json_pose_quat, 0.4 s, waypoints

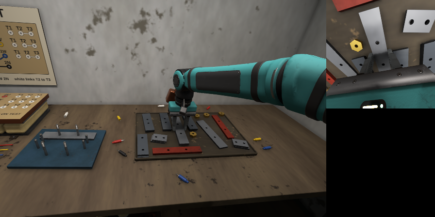R 682 372 29, 0 0 -100, -24 97 0, 40. Camera 53 405 465, 87 6 -48, 11 -99 7
{"arm": {"position": [0.682, 0.372, 0.029], "rotation": [0.001, -0.120, 0.993, -0.001], "gripper": 0.040}}

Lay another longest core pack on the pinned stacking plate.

{"arm": {"position": [0.681, 0.373, 0.057], "rotation": [0.000, -0.124, 0.992, -0.001], "gripper": 0.030}}
